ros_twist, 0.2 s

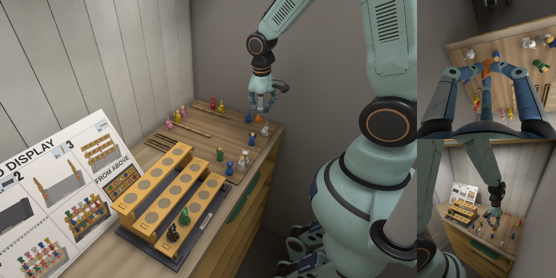R 342 -129 171, -11 -9 -99, 70 70 -14, 16, tips 0 -16 146, 14 8 146, -14 8 146. Base. Camera 118 630 643, 40 -67 -62, -86 -51 0

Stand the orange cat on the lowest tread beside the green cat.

twist: {linear: {x: 0.017, y: 0.231, z: -0.032}, angular: {x: 0.01, y: -0.03, z: -0.34}}
gripper: {position: 0.001}
thumb: {thumb_x: 0.000, thumb_y: 0.000, thumb_z: 0.000}
index: {index_x: 0.000, index_y: 0.000, index_z: 0.000}
middle: {middle_x: 0.000, middle_y: 0.000, middle_z: 0.000}
cmd_vel: {linear: {x: 0.000, y: 0.000}, angular: {z: 0.00}}
